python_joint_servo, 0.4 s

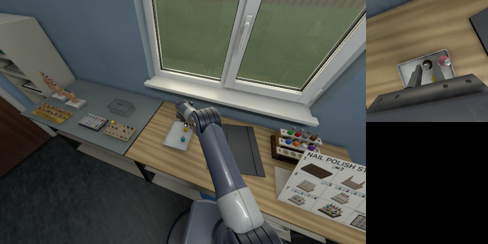R joints -36 78 38 -16 49 47, 654 375 66, 34 -1 -94, -3 -100 0, 28. Torso joints 547. Base. Camera 16 181 810, 63 21 -75, 32 -95 0
arm.servo_j([-0.629, 1.354, 0.668, -0.283, 0.856, 0.821])
arm.gripper.move(0.028)
torso.move(0.547)
base.move(0.000, 0.000, 0.000)

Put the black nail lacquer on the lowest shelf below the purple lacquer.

arm.servo_j([-0.630, 1.356, 0.667, -0.283, 0.854, 0.822])
arm.gripper.move(0.009)
